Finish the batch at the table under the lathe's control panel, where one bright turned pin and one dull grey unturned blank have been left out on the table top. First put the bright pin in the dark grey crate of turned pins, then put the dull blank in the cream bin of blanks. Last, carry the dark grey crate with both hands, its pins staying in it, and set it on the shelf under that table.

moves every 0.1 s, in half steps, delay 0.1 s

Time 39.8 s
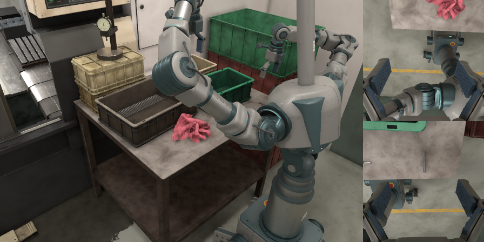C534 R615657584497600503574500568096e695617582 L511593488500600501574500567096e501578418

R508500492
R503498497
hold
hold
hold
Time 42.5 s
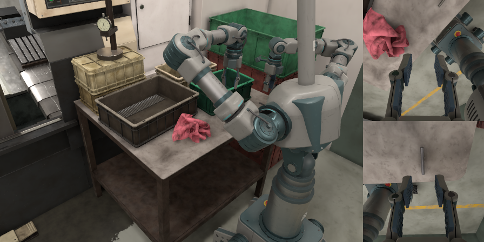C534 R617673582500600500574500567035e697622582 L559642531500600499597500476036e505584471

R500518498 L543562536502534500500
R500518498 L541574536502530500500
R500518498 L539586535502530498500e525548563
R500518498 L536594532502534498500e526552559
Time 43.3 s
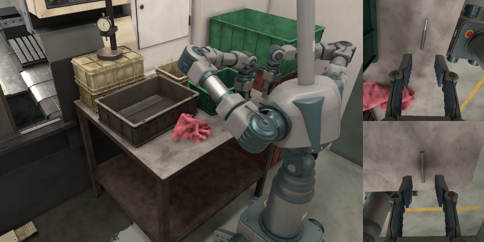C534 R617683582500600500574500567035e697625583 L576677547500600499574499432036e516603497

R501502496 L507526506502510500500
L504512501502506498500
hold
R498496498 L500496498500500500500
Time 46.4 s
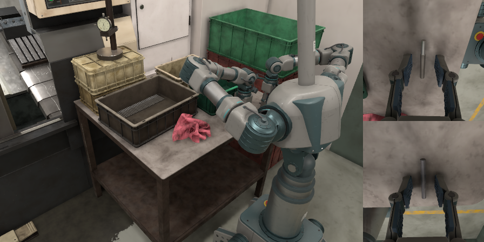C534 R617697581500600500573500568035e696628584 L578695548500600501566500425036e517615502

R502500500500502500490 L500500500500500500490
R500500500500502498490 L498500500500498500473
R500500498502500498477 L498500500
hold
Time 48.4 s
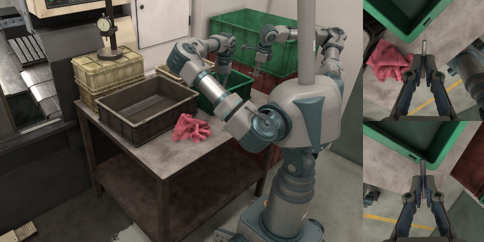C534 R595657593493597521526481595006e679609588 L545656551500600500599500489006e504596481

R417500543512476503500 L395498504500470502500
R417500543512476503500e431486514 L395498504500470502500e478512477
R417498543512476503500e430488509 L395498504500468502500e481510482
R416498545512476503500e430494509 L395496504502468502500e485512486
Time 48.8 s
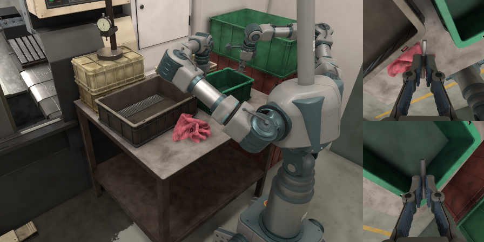C534 R579657602489596526511475596006e667606591 L525657552501600499600499509006e499598476

R416498545512476503500 L396496506502470502500e487516493
R419500544512476503500 L396498506500470502500e492518500
R419500544512476503500 L399500504500468502500
R418498546512476503500 L405502504502466502500
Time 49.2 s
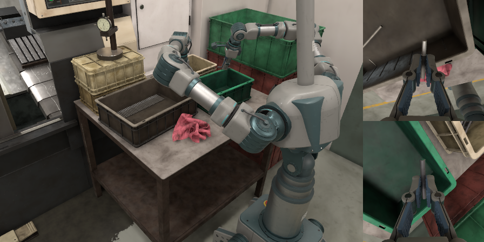C534 R559658614483593531491467594006e649605592 L499657554500600499593500536006e496601473

R417498543512476501500 L416510502502466502500
R417500543512476501500e421514495 L430526501502468502500
R416500545512476503500e424516492 L449554501502470502500
R416498545512476503500e421520489 L465582501500470500500
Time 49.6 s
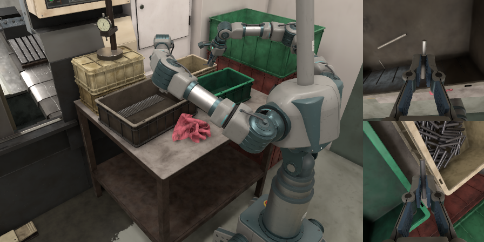C534 R540658624476591534474460588006e633608591 L483664555500600500582500558006e494607475

R419498544512476503500e416524484 L482596498500472500500
R421500542512478503500e413526479 L497598497502476502500
R433500536512480503500 L503584497502486502500
R447498529510484502500 L503564497
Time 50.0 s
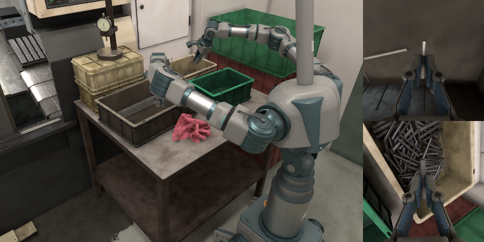C534 R523659633470588536460454579006e616612587 L480685555500600499571501571006e492617476

R465496521508490502500 L502542498
R481498512504494501500 L505528497
R492498507 L503512497
R500498500
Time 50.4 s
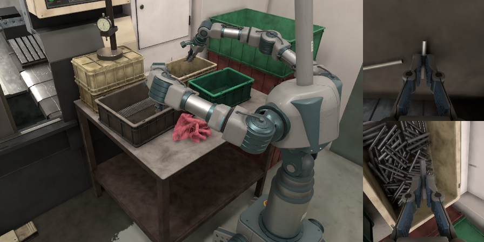C534 R517659636467587537456452575006e609614584 L480692555500600500570501571006e491620477

hold
hold
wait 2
R505498497 L504496499
R507498497
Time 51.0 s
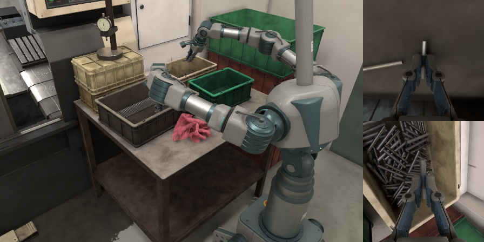C534 R516659636467587537456452575006e609615584 L480692555500600500571500571006e491620477

R507498497 L504496499
hold
L502496498
hold
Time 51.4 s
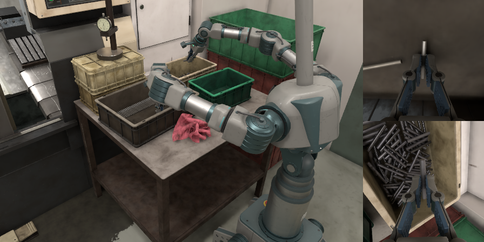C534 R517659636467587537456452575006e610615584 L481692555500600500571500571006e491620477

L502496498500500500529
hold
hold
hold
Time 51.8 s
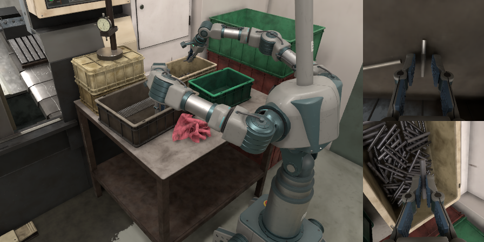C534 R517659636467587537456452575006e610615584 L481692555500600500571500571034e491620477

hold
hold
L500484498502500500500e506494510
L500462498503500503500
L502432498507500506500
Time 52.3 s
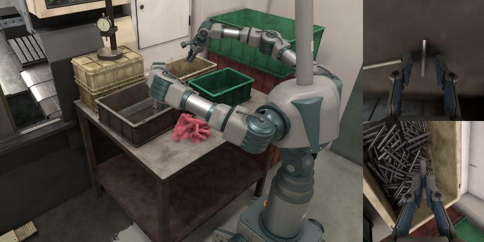C534 R517659636467587537456452575006e609615584 L480690556499600500571500571036e491619477

L502412498508500508500
R502500498 L498400500510500510500
R502508500 L495396497510500510500
R498518500 L480406487510500510500
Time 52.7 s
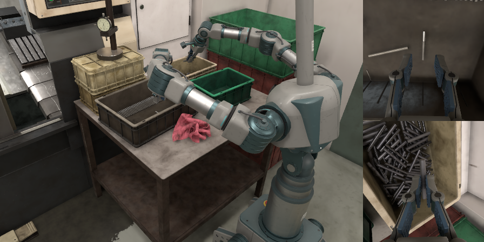C534 R517660637467587537456452576006e609615584 L480671555493599507571500571036e491609472

R498526502502500502500 L458424475512500513500e494470460
R497532503 L435448459513500513500e486480452
R497532503 L421474450512500511500
R495534503 L415496447510500510500
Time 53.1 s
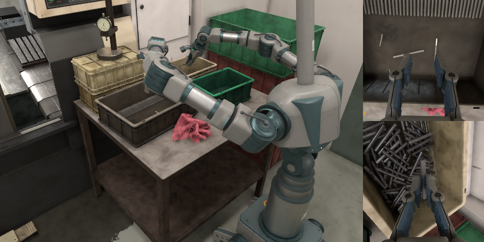C534 R516666638467587537456451575006e609618584 L469657549483597517571500571036e490601461

R495532505 L413502448510500510500
R497530503 L415502447510500510500
R498530502 L415500447510500510500
R497532503 L415500447510500510500e487520456
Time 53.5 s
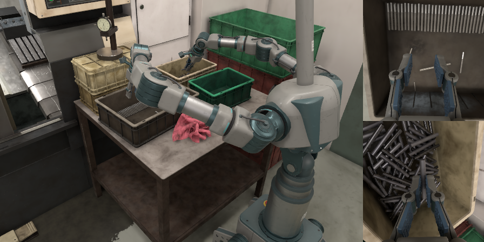C534 R514674639467587537456451575006e606623584 L450658538476594524571500571036e485605448

R497534503 L415500449510500510500e489518465
R499528504 L424500453510500510500e490520469
R500522502 L439500460508498510500e493518478
R502516500 L457498470505498507500
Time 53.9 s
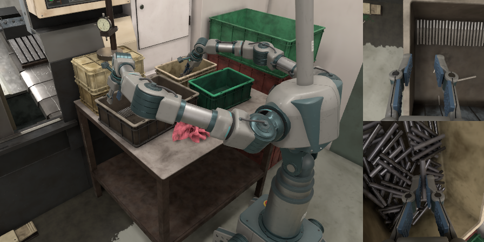C534 R513682640467587537456451575006e604628583 L432659527470590531571499571036e482608437

R504508501 L471496481503500505500
R504504499 L486496491
L497496495502500502500
hold
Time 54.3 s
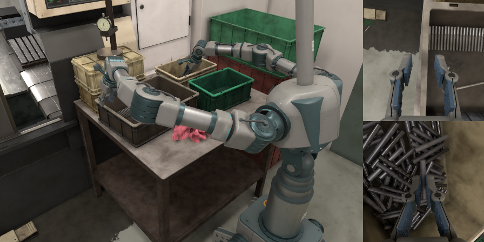C534 R512684641467587537456451575006e602630582 L425659524467588533571500571036e481610434

R507496497
hold
hold
hold
hold
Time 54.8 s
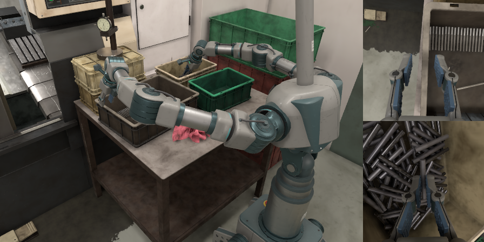C534 R513684641467587537456451575006e602630582 L425659523467588533571500571036e481610433

L504496501
hold
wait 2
R505496497502500500529
hold
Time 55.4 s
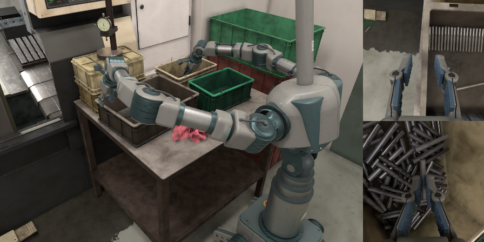C534 R513684641467587537456451575006e602630582 L426659524467588533571500571036e481610434

hold
hold
hold
hold
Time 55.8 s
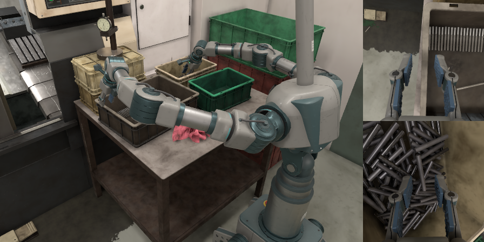C534 R513684641467586538456450575035e603629583 L426659524467588533571500571036e481610434

hold
hold
R507484495
R510462490
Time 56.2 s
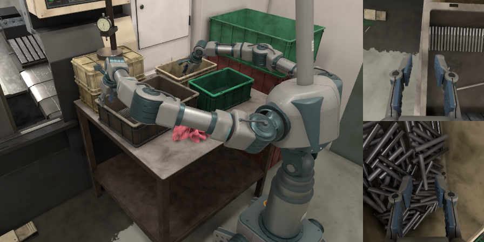C534 R513684641467586538456450575035e603629583 L425659524467588533571500571036e481610434

R516434485 L504494499
R519412480e516452503
R519406469e518444500
R515410452498500502500
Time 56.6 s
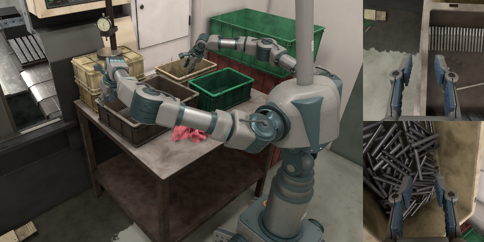C534 R515669637466586538456450575035e610618585 L426659524467588533571500571036e481610434

R507430448495508503500
R503460460490520508500
R499484465487528512500
R497492465485530511500
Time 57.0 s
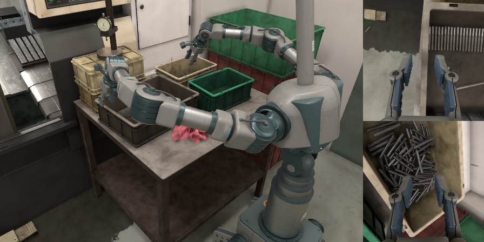C534 R516657628466586538466452581035e613611585 L426659524467588533571500571036e481610434

R495494458485530513500
R494496454487530513500
R494498452487530512500
R493500449487530512500e488492489
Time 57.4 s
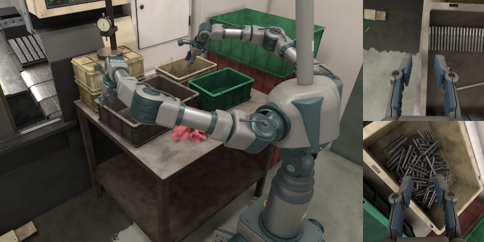C534 R515657619467587537491458590035e612610584 L426659524467588533571500571036e481610434

R493500447487530513500
R493498449487530513500
R493498449485530513500
R493500449485530513500
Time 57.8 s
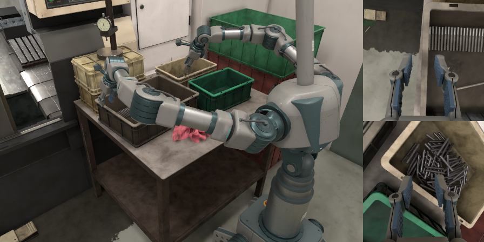C534 R512657608467587536516467593035e611607583 L426659524467588533571500571036e481610434

R493500449487530512500
R493500449487530512500
R493500449487530513500e483492486
R493500449487530513500e481494486
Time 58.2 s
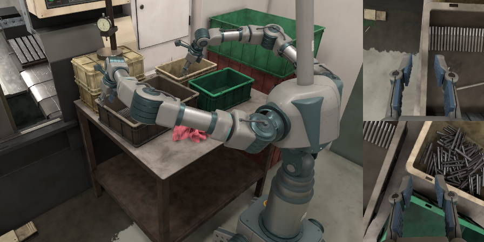C534 R510658596467588535540479589035e609606581 L426659524467588533571500571036e481610434

R495498450487530513500
R493502449485530511500
R492496453487526512500
R496498460490522510500
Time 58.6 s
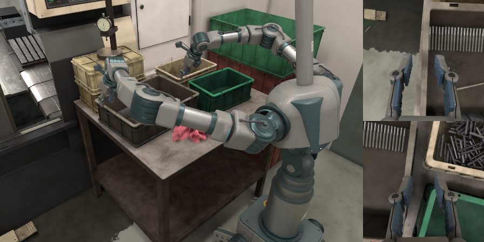C534 R508658587467588534559491580035e606605579 L425659524467588533571500571036e481610434

R500498473492518507500
R500500484495512505500
R500498490497506503500
hold
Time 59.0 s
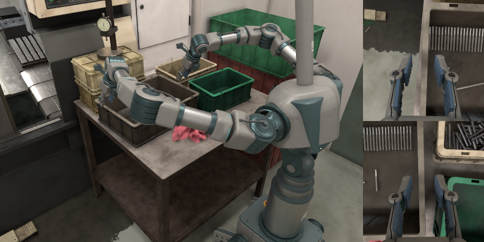C534 R507659580467588534570499571035e604605577 L426659524467588533571500571036e481610434

hold
hold
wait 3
R502496500
hold
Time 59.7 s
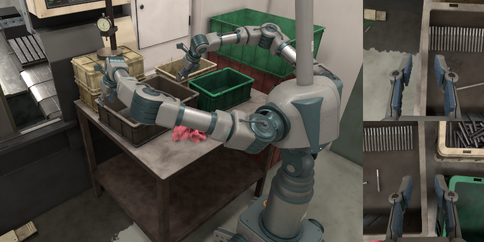C534 R507659580467588534570499571035e604605577 L426659524467588533571500571036e481610434

hold
hold
R499508504 L501508504
R494522511 L496522509
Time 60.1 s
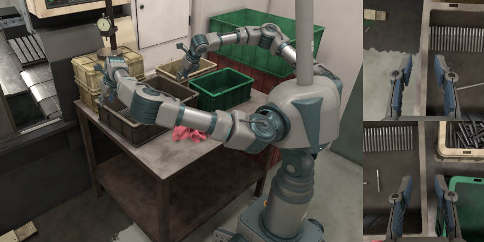C534 R506659580467588534570499571035e604605577 L425659524467588533571500571036e481611434

R488536516498500500500e480526496 L490536516
R484544517e477532495 L487542520
R484546517e479534495 L486544519
R486546517500500502500 L486542517500498500500
